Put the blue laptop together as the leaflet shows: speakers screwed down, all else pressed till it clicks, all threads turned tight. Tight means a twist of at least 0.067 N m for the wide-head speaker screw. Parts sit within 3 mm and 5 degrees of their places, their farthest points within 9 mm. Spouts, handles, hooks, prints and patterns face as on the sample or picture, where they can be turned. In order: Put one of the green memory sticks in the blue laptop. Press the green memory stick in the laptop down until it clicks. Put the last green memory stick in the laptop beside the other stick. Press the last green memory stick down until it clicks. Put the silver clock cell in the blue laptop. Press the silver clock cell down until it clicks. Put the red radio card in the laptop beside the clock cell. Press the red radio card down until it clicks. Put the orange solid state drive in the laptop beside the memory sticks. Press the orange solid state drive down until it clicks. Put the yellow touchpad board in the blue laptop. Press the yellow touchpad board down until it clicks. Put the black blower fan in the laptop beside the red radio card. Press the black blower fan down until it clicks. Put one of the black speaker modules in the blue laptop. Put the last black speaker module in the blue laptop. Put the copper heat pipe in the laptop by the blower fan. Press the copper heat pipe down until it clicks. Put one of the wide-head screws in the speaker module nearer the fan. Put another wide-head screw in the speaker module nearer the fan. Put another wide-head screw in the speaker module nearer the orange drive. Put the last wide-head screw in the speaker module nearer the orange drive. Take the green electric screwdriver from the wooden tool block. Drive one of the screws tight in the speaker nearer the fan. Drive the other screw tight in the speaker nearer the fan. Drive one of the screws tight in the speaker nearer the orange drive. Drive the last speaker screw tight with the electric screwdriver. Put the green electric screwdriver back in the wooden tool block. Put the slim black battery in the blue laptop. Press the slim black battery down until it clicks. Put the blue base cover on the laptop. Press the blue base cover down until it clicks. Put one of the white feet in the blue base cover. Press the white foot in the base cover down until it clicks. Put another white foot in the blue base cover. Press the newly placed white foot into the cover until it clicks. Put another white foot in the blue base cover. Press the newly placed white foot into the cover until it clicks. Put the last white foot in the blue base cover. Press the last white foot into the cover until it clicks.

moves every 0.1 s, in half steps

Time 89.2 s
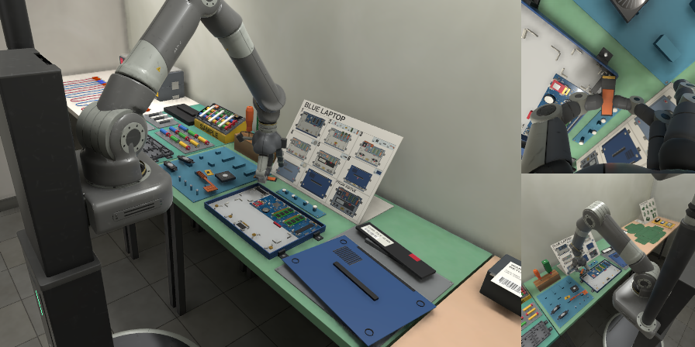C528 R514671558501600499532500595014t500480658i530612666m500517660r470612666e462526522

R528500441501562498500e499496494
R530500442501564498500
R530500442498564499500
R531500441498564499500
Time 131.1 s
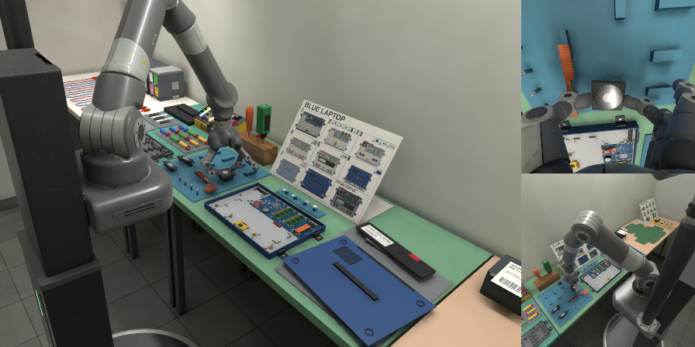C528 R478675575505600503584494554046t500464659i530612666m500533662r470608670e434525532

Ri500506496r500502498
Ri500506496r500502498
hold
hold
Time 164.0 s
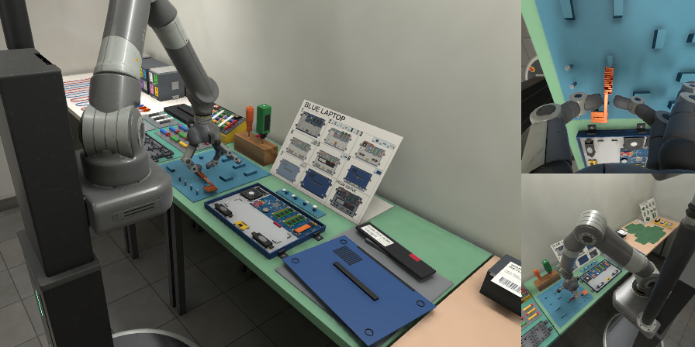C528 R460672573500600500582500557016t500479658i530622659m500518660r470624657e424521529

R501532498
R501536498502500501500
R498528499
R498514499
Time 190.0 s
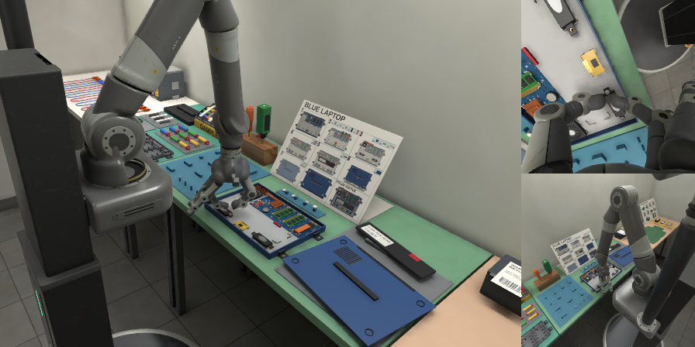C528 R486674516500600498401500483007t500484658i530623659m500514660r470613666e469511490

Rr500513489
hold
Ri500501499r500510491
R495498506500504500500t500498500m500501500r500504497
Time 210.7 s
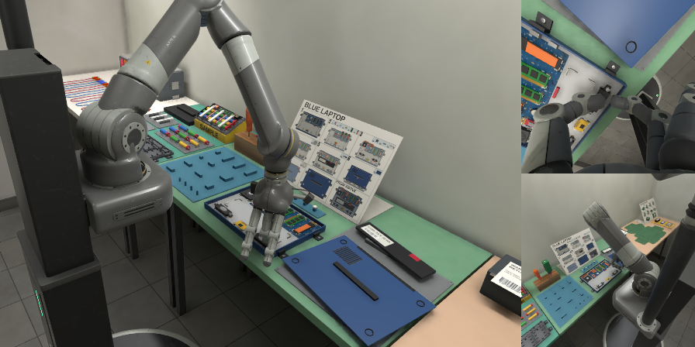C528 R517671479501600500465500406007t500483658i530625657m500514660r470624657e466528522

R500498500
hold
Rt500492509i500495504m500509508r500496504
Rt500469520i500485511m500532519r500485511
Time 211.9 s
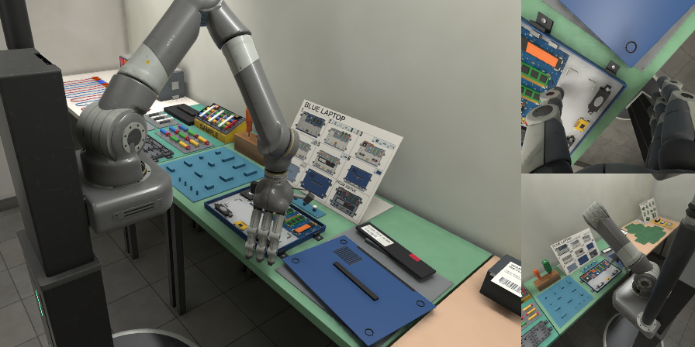C528 R517671479501600499466500406152t500410676i530590678m500589679r470590678e466528522

Rt500512503i500479506m500481505r500479506
Rt500514504i500477506m500479505r500477506
Rt500513503i500481503r500482503
Rt500510502i500488501m500489501r500489501
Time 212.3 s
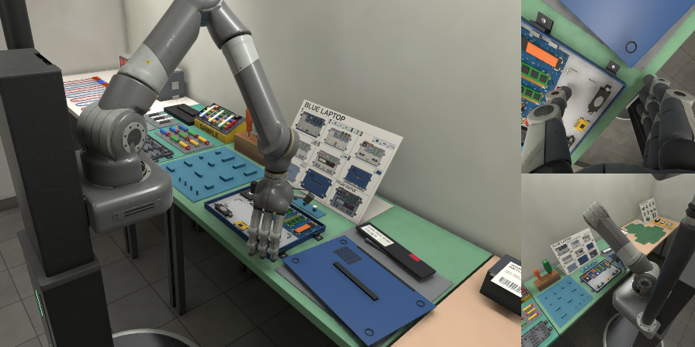C528 R517671479501600499466500406120t500423680i530567683m500567684r470567684e466528522

Rt500509501i500491500m500492500r500492500
Rt500509500i500492499m500493499r500492499
Rt500509500i500493499m500494499r500493499
Rt500511498i500493498m500494498r500493498
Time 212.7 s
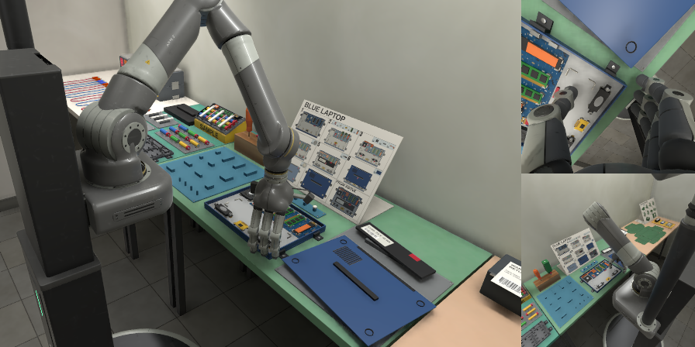C528 R517671479501600499466500406100t500434681i530556683m500557683r470556683e466528522

Rt500512498i500493498m500494498r500493498
Rt500513497i500493498m500493498r500493498
Rt500515496i500493497m500493497r500493497
R500498503t500496497i500499497m500505497r500502497
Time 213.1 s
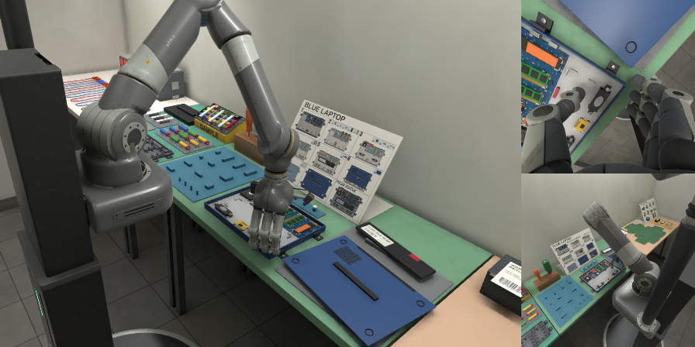C528 R517671479501600499466500406076t500449678i530547680m500548680r470547680e466528522

R499488514500492500500t500500498i500496498m500499498r500496498
R498474532500482500500t500500499i500500499m500499499r500499499
R497454556500470500500t500513498i500494499m500492499r500493499
R497438576500462500500t500503500i500498500m500497500r500497500
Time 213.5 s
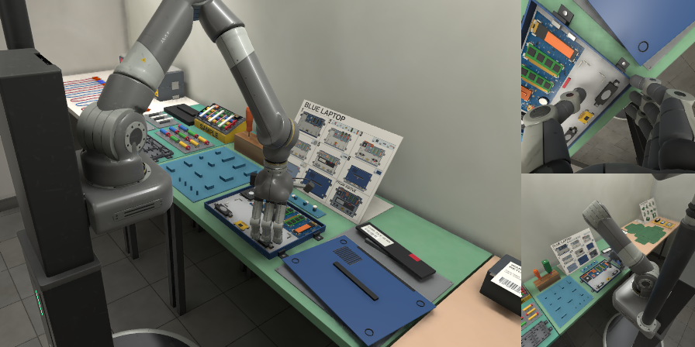C528 R517665486501600500478500402073t500451676i530544678m500547678r470545678e458524522

R496430586500456500500t500504500m500495500
R496428590500454500500t500514498i500493499m500492499r500492499
R496432593500452503500t500502500i500500501m500498500r500499500
R497438599500448503500r500501500
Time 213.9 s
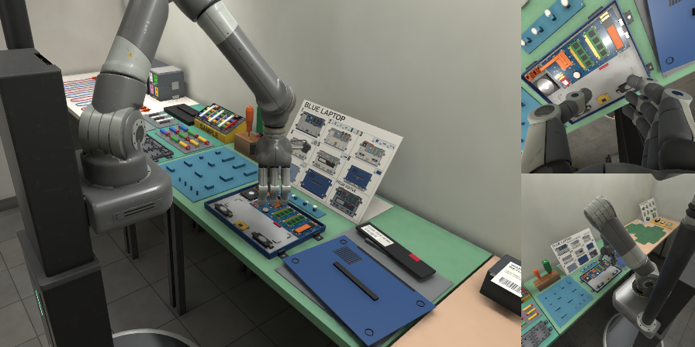C528 R515649506501600500513500401057t500460675i530539677m500540678r470539677e442515519

R497446602500446500500i500503501e456486491
R495450605500446500500m500501500
R495456608500444500500
R496460609500444500500
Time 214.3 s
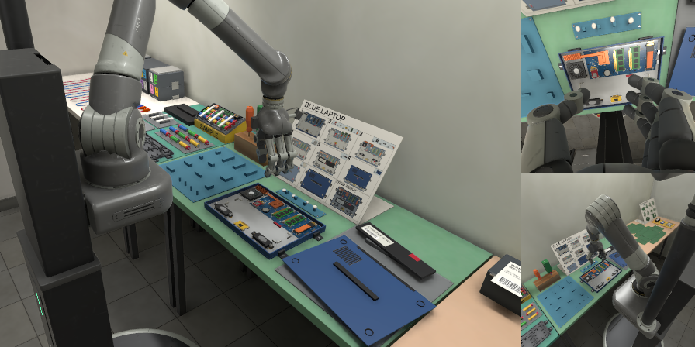C528 R514638529501600500553499415063t500456676i530542678m500542678r470542678e434512517

R496462609500444503500
R495462610500444503500
R496462609500444500500
R495462608502444501500
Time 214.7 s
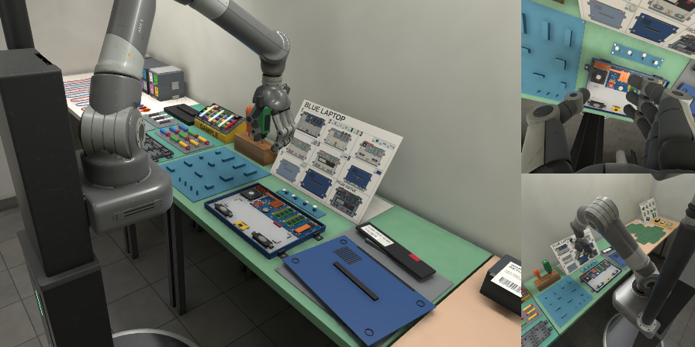C528 R514630553501600499584499445064t500456676i530542678m500543678r470542678e433514519

R494460609502444501500
R496462609503444500500
R495466610502442501500
R494468609502442501500
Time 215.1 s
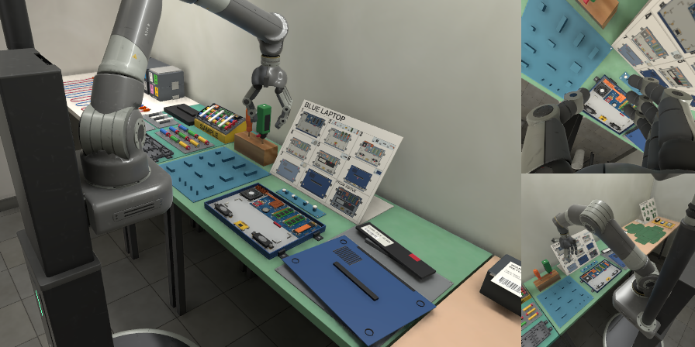C528 R512621578500600499599500487064t500456676i530542678m500543678r470542678e437518524

R497476612500442500500e522540540
R496486613501442498500e527550546
R494498615503442500500e534558547
R495504610502442501500
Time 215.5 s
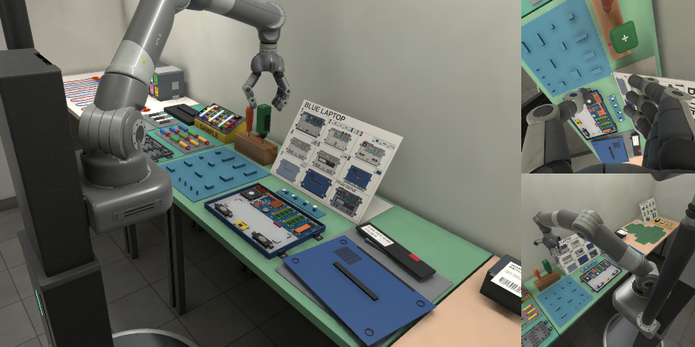C528 R511617600501600499597500526064t500456676i530542678m500543678r470542678e443529534

R497508599502448501500
R498510584503456500500
R499508560503470500500
R500504536503482500500
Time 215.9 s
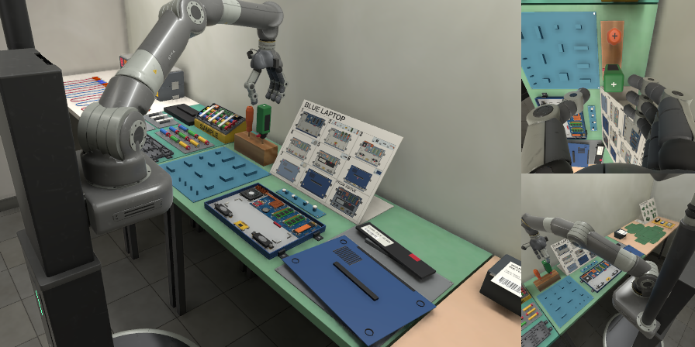C528 R510619621500600499579500561064t500456676i530542678m500543678r470542678e452544542

R501502516503492500500
R499500504
R500498500500500500500
hold
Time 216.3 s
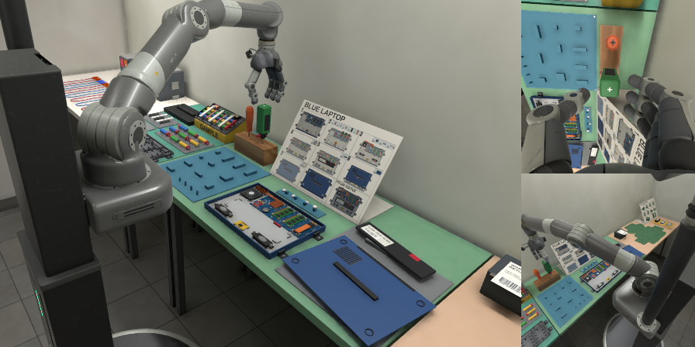C528 R510620623500600500577500564064t500456676i530542678m500543678r470542678e453546543

hold
R501514498i500499499
R501528498t500505499i500497499m500497500r500498500
R500540500t500502500i500499500m500498500r500499500
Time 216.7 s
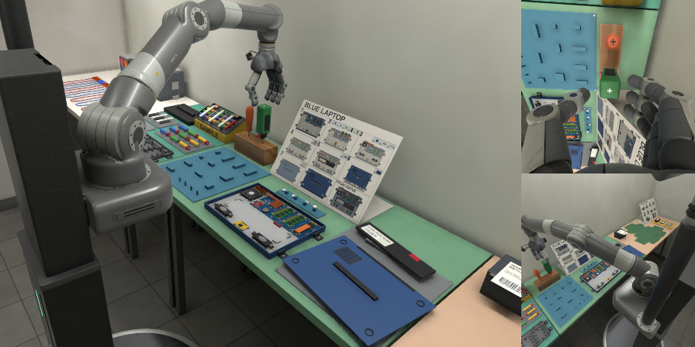C528 R510622623500600500577500564063t500456676i530541678m500542678r470542678e453547543

R500544500t500507499i500496500m500496500r500496500
R500544497502500501500t500499500i500500501m500499500r500499500
R500542497i500501500
R500532497t500497501m500501500r500501500
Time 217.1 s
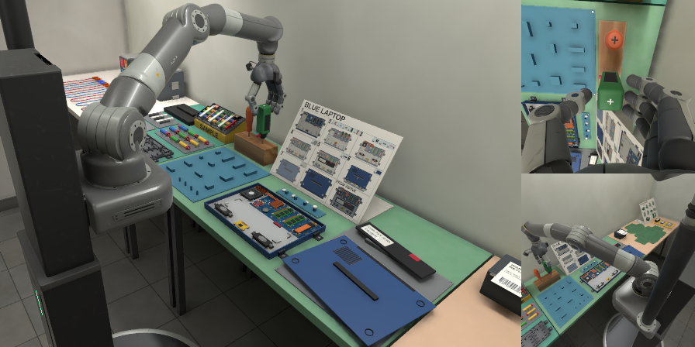C528 R510632623500600500577500564058t500459675i530540678m500540678r470540678e453548544

R500522500
R500510500
hold
hold
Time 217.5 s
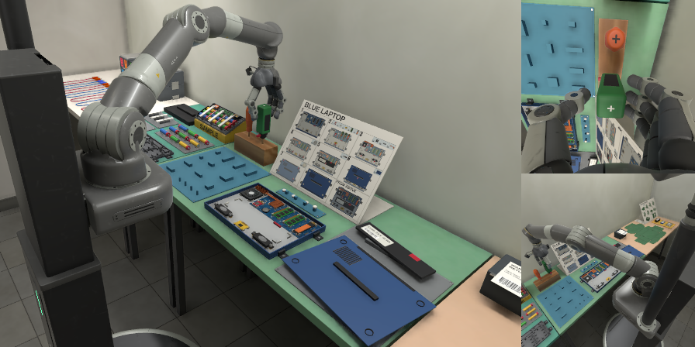C528 R510635623500600500577500564060t500457676i530541678m500540678r470540678e453549544

Rt500504500i500496500m500496500r500496500
Rt500505500i500495500m500495500
Rt500505500i500495500m500495500r500495500
Rt500505500i500495500m500495500r500495500
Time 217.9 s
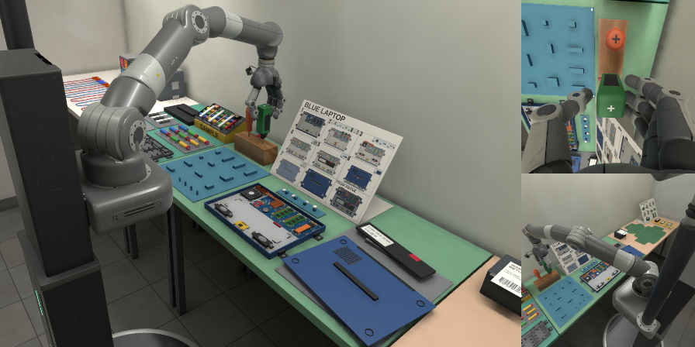C528 R510635623500600500577500564051t500461676i530536678m500536678r470536678e453549544

Rt500505500i500495500m500495500r500495500
Rt500505500i500495500m500499500r500496500
Rt500505500i500495500m500501500r500496500
Rt500505500i500495500r500496500
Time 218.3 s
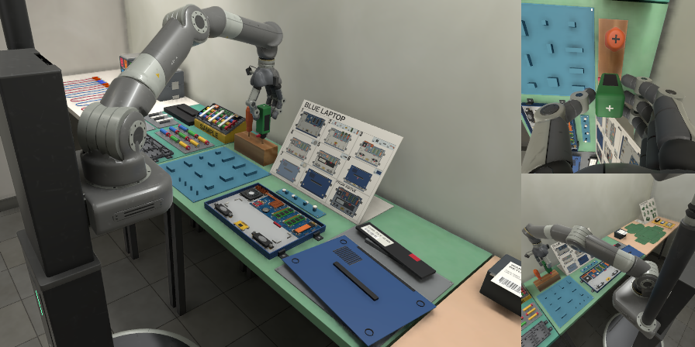C528 R510635623500600500577500564045t500467676i530530678m500534678r470530678e453549544

Rt500505500i500495500r500496500
Rt500505500i500495500r500496500
Rt500505500i500495500r500496500
Rt500501500i500499500r500496500
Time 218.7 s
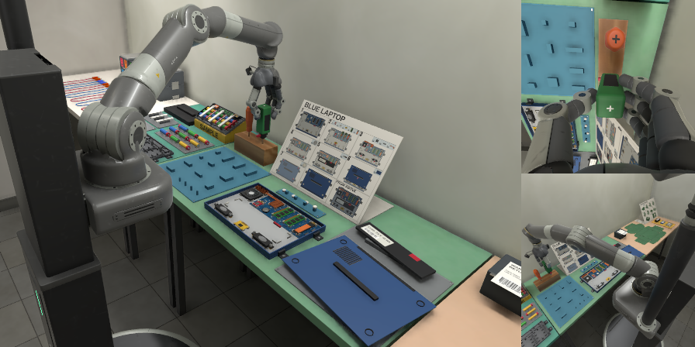C528 R510635623500600500577500564041t500471676i530526678m500535678r470526678e453549544

Rr500496501
Rr500496501
Rr500495500
Rr500494500
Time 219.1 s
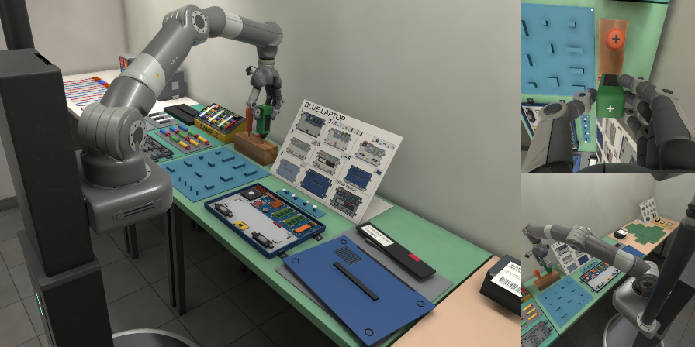C528 R510635623500600500577500564041t500471676i530526678m500535678r470521678e453549544

Rr500494500
Rr500494500
Rr500494500
Rr500493500
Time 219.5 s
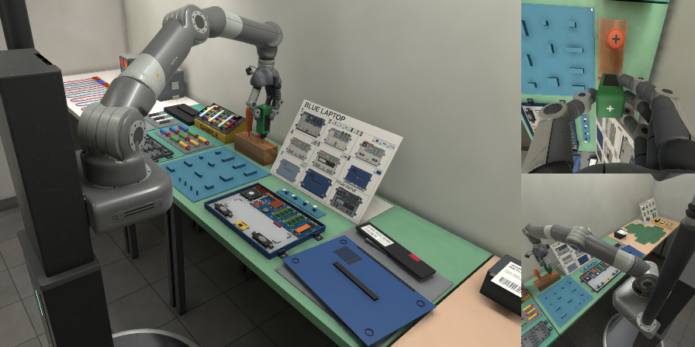C528 R510635623500600500577500564041t500470676i530526678m500535678r470514679e453549544

Rr500493500
Rr500493499
Rt500514496i500493498m500493499r500493497
Rt500524491i500488496m500487497r500490494
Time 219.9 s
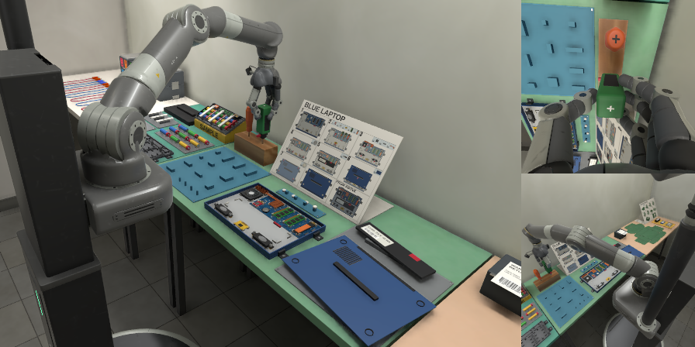C528 R510635623500600500577500564038t500473676i530525678m500534678r470506677e453549544

Rt500520493m500489498r500493496
Rt500521491i500489497m500485496r500494497
Rt500523489m500481495r500494497
hold
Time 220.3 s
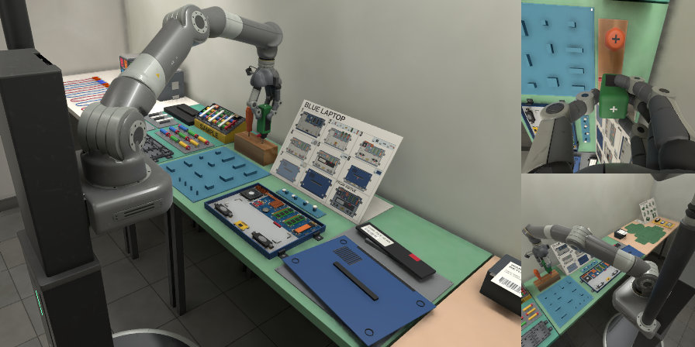C528 R510635623500600500577500564036t500477675i530519676m500536678r470503675e453549544

Rt500524490i500492498m500478494r500494498
hold
hold
R498496499m500477494r500497499
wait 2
R500478497m500476494r500498500
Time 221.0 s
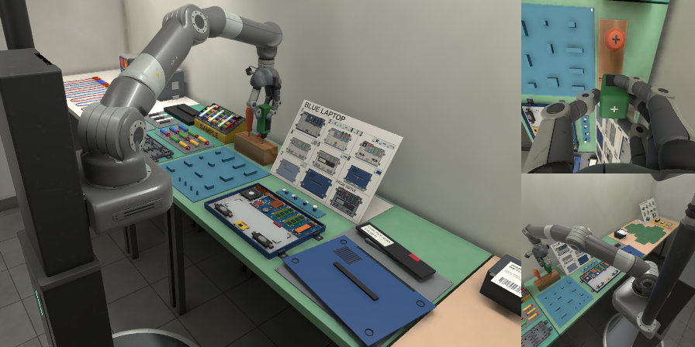C528 R510635623500600500577500564036t500478674i530518676m500536678r470501674e453548544

R500460497
R500446497t500527488i500491497m500474493r500496499
R500442500t500525489i500492497m500475493r500497499
R500442500t500528486i500490496m500473492r500495497
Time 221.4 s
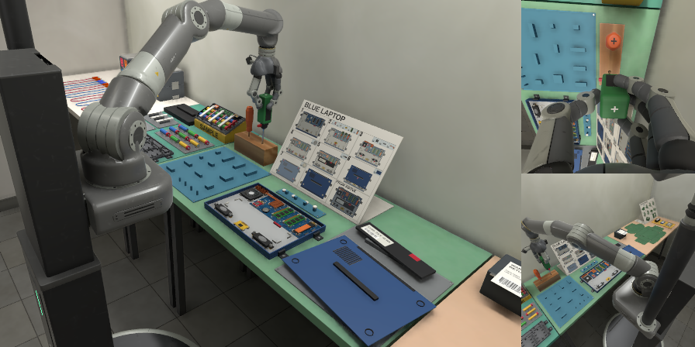C528 R510624623500600501577500564035t500478674i530517676m500537678r470501675e453546543

R500444497t500531484i500489496m500470491r500493497
R500444497t500533482i500488495m500469490r500493496
R498444493i500488496m500468490r500493498
R487456467t500533483m500467490r500495499
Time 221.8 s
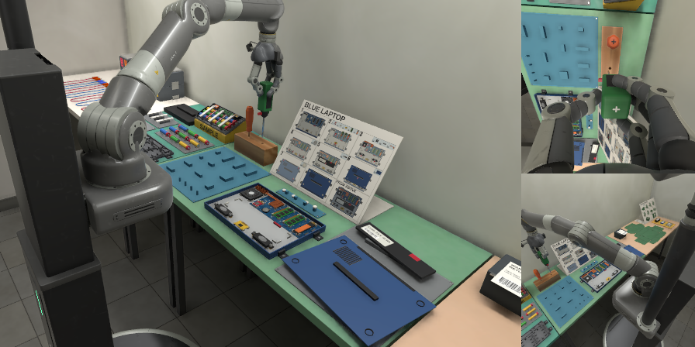C528 R510612622500600500577500564035t500480674i530514675m500538678r470498674e453543541

R477466439e451420462
R467472419i500491497m500465489r500497499e441410449
R464478409
R463486401
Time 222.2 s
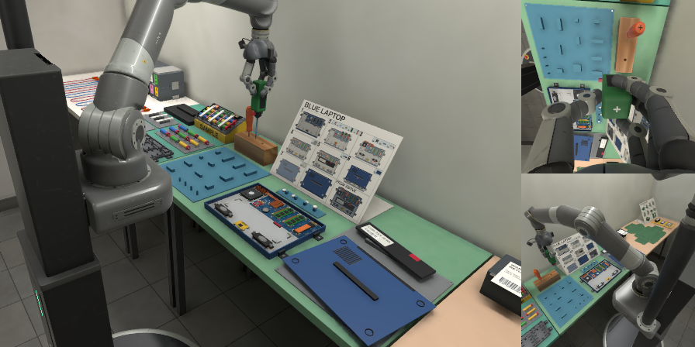C528 R503607603500600501577500564035t500480674i530514675m500538678r470498675e442524530

R460494392
R456502387
R456510387
R456514387
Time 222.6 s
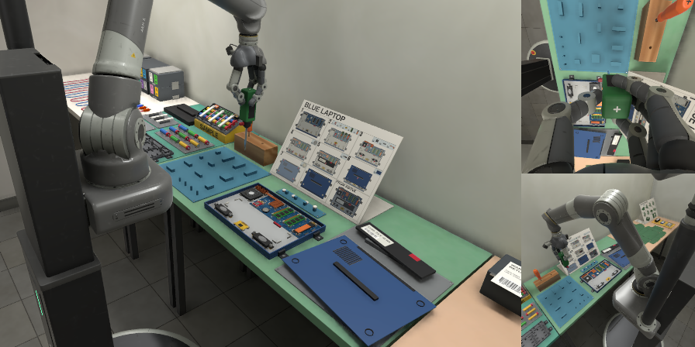C528 R494608582500600501577499564035t500480674i530514675m500538678r470498675e433508510

R456516387
R458518388
R458522388t500531484m500464488r500498499
R459528390
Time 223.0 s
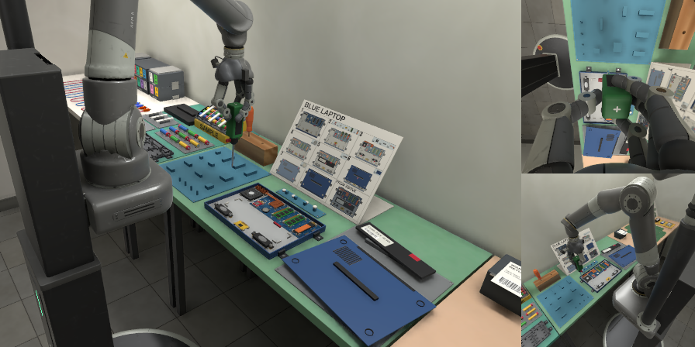C528 R484614554500600501577499564035t500480674i530514675m500538678r470498675e430499488

R461536394497500500500
R463544401
R466546413
R473542431
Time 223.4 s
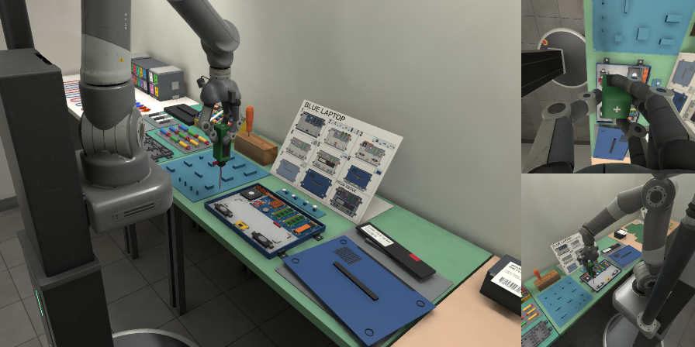C528 R476624533500600501577500564035t500480674i530514675m500538678r470498675e429496470

R482532458i500492497m500464487r500499500
R492522478
R498510493
hold
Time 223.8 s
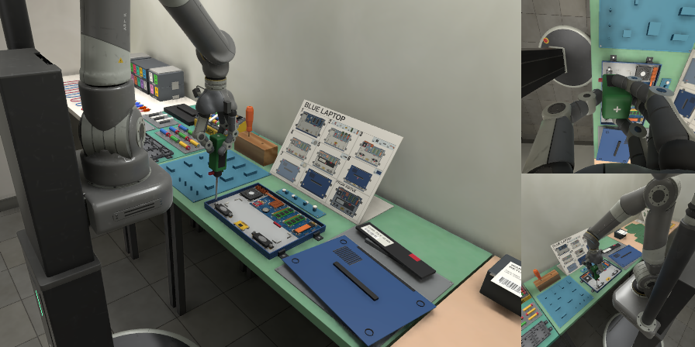C528 R474629529500600500577500564035t500480673i530514675m500538678r470499675e430495468

hold
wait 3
R502500501
hold
hold
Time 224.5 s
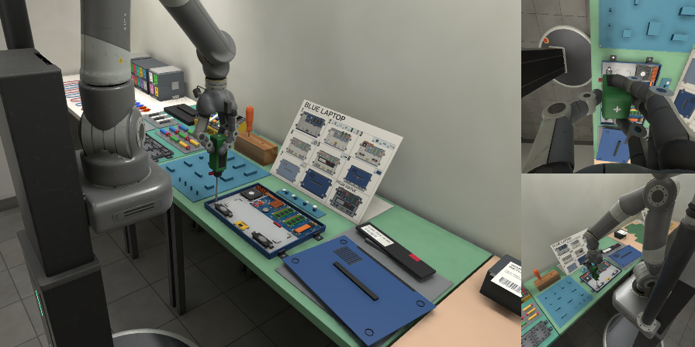C528 R474629529500600500577500564035t500480673i530514675m500538678r470499675e430495469

hold
R496498495504500498500m500463487r500499500
R493498492506502495500
R493498492506502495500
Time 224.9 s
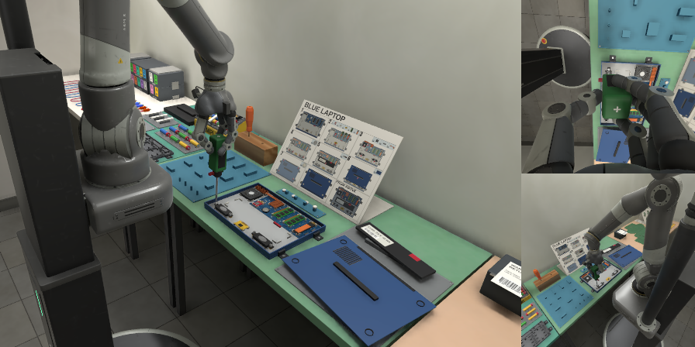C528 R474629528501600502577498563035t500480673i530514675m500538678r470499675e429495465

R495498494506500495500
R497498498
hold
hold
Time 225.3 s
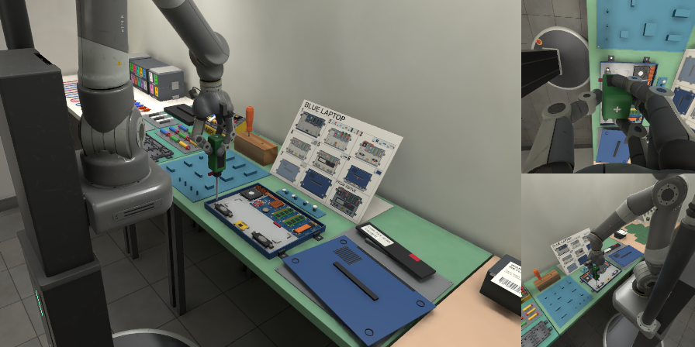C528 R473629528503600505577494563035t500480673i530514675m500538678r470499676e429495461

hold
R500504500502500501500t500530485i500493498m500462486
R501510498
R501512498
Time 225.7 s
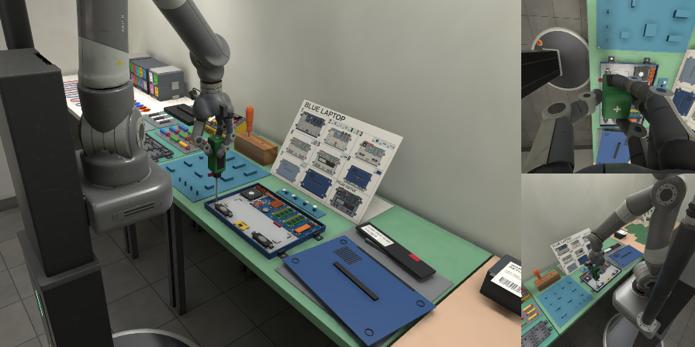C528 R473630528503600506577494563035t500480674i530514676m500538678r470499675e429495463

R500508500
R500508500
R500508500
R500508500r500500499
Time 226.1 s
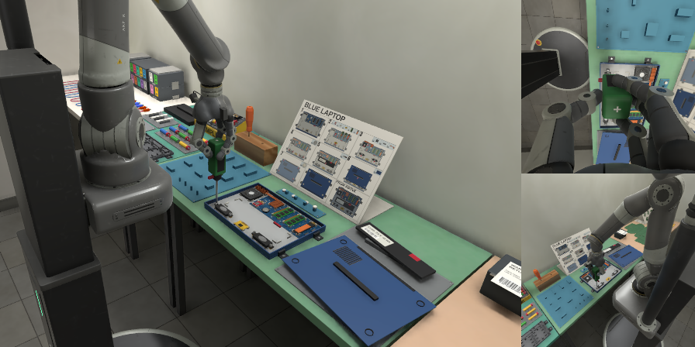C528 R473632528503600506577494563035t500481674i530514676m500538678r470499676e429495465

R501510498
R501510498
hold
hold
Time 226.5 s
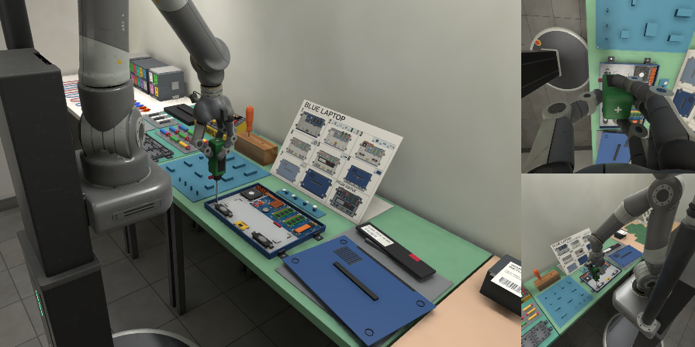C528 R473632528503600506577494563035t500481673i530515676m500539678r470500675e430495465

R498510499m500461485r500500501
hold
hold
hold
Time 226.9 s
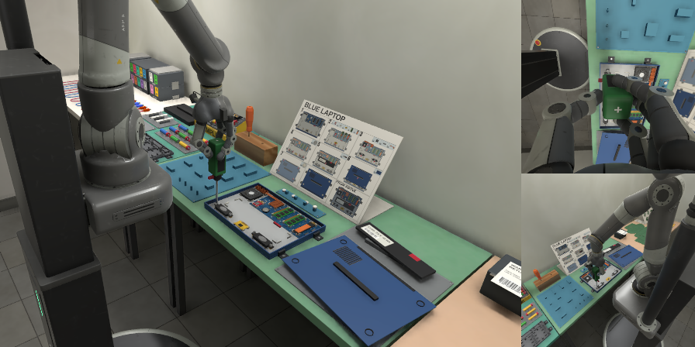C528 R473632528503600506577494563035t500481673i530515676m500539678r470500676e430495465

R500510500
hold
hold
hold
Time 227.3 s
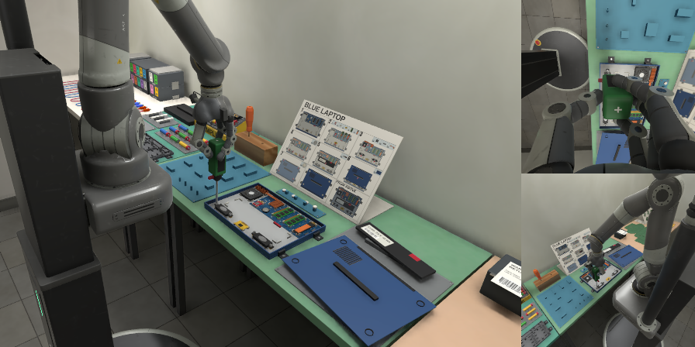C528 R473632528503600506577494563035t500481673i530515676m500539678r470500676e430495465

hold
hold
R500510497
hold
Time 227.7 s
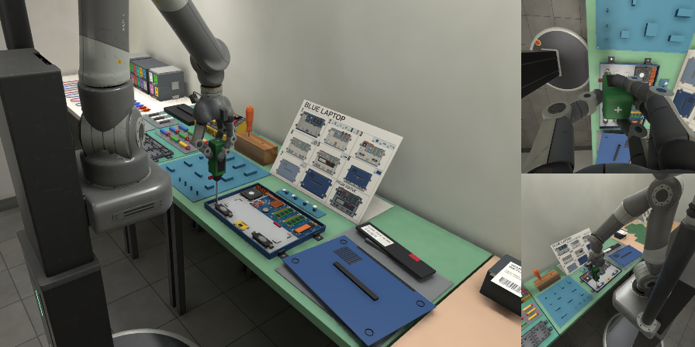C528 R473632528503600506577494563035t500481673i530515676m500539678r470500676e430495466

hold
R500510500
hold
hold
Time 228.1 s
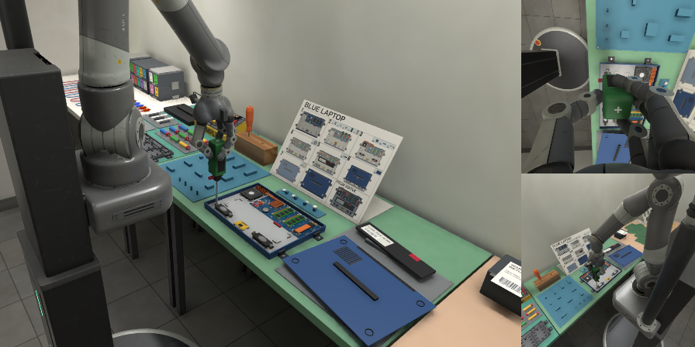C528 R473633528503600506577494563035t500481673i530515676m500539678r470500676e430495466

hold
hold
hold
R498510499
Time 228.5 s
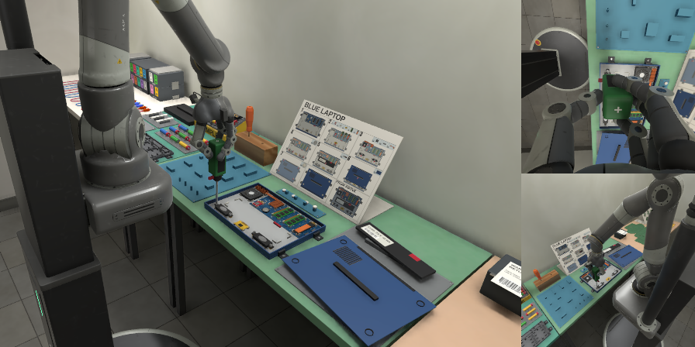C528 R473633528503600506577494563035t500481673i530515676m500539678r470500676e430495466

hold
hold
R501510498
hold
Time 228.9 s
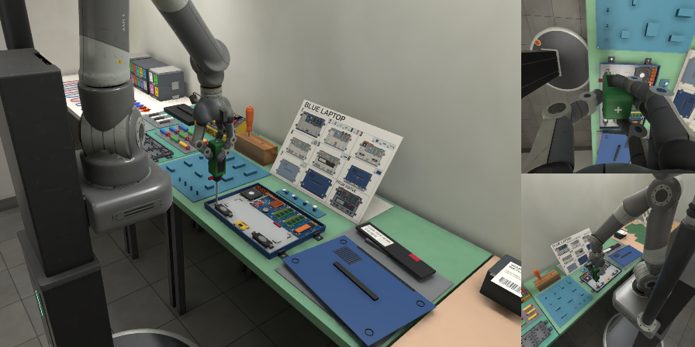C528 R473633528503600506577494563035t500481673i530514676m500539678r470500676e430495466

Rt500528486i500494498m500461486
hold
hold
R500510500
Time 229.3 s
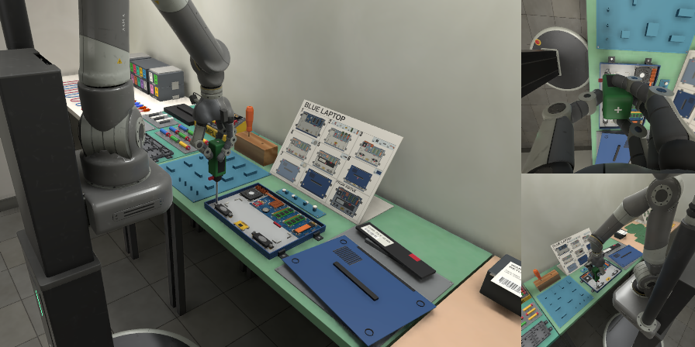C528 R473633528503600506577494564035t500481673i530514676m500539678r470500676e430495466

hold
hold
hold
R500504500
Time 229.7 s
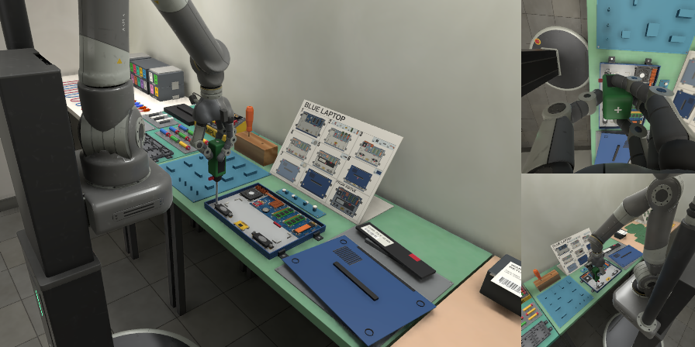C528 R473633528503600506576494564035t500481673i530514675m500539678r470500676e430495466

R502500501
R502500501
R502498501500502500500
hold
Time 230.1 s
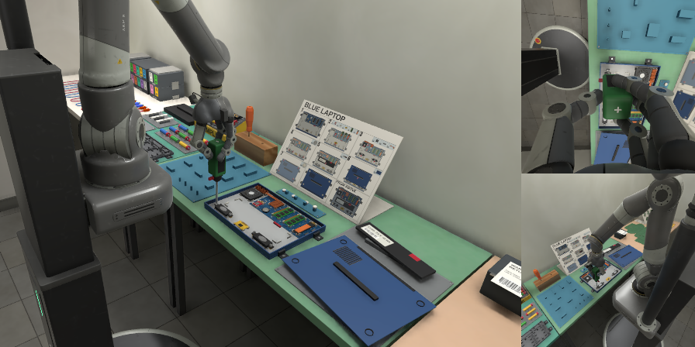C528 R473633528503600506576494565035t500481673i530514676m500539678r470500676e429495466

hold
R501484498
R506472492
R525468471t500531483i500487494m500470493r500487492
